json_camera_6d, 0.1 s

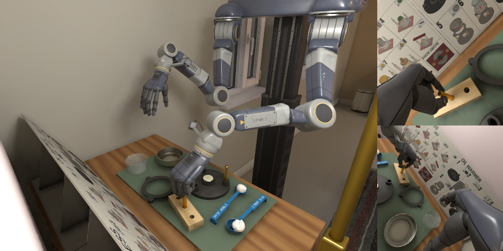R -114 -68 867, 0 93 36, -36 34 -87, 96, tips 15 -12 123, 21 106 124, 4 106 125, -13 107 122, -28 104 102. L -13 203 662, 2 91 41, 85 -23 47, 1, tips 15 -35 124, 16 -57 125, 6 -44 72, -10 -40 64, -21 -39 58. Base. Camera 1364, -2 -91 -41
{"right": {"position": [-0.114, -0.068, 0.867], "rotation": [0.931, 0.133, -0.339, -0.365, 0.335, -0.869], "gripper": 0.096, "thumb": [0.015, -0.012, 0.123], "index": [0.021, 0.106, 0.124], "middle": [0.004, 0.106, 0.125], "ring": [-0.013, 0.107, 0.122], "little": [-0.028, 0.104, 0.102]}, "left": {"position": [-0.013, 0.203, 0.662], "rotation": [-0.521, -0.339, 0.783, 0.853, -0.228, 0.469], "gripper": 0.001, "thumb": [0.015, -0.035, 0.124], "index": [0.016, -0.057, 0.125], "middle": [0.006, -0.044, 0.072], "ring": [-0.010, -0.040, 0.064], "little": [-0.021, -0.039, 0.058]}, "base": [0.000, 0.000, 0.000]}

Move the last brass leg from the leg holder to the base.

{"right": {"position": [-0.114, -0.068, 0.867], "rotation": [0.931, 0.133, -0.340, -0.365, 0.335, -0.869], "gripper": 0.096, "thumb": [0.015, -0.012, 0.123], "index": [0.021, 0.106, 0.124], "middle": [0.004, 0.106, 0.125], "ring": [-0.013, 0.107, 0.122], "little": [-0.028, 0.104, 0.102]}, "left": {"position": [-0.013, 0.190, 0.657], "rotation": [-0.521, -0.339, 0.783, 0.853, -0.227, 0.469], "gripper": 0.000, "thumb": [0.016, -0.045, 0.121], "index": [0.017, -0.048, 0.122], "middle": [0.006, -0.044, 0.069], "ring": [-0.010, -0.040, 0.061], "little": [-0.020, -0.039, 0.056]}, "base": [0.000, 0.000, 0.000]}
